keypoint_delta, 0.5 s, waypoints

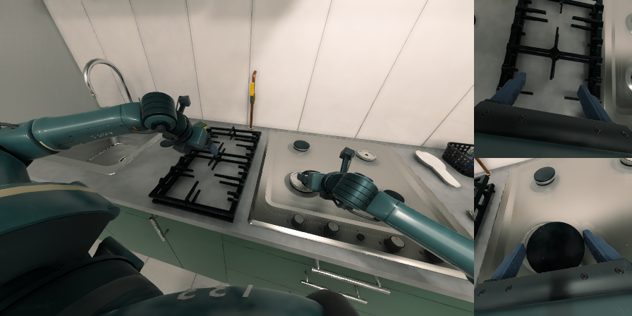R 269 383 378, 13 61 78, 99 0 -17, 100. L -117 291 423, 19 81 56, 94 2 -33, 91. Base. Head 28 38. Camera 451, 0 62 79, 100 0 0

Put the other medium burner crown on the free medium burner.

R481523528508498499488500503 L500500500 B500500500
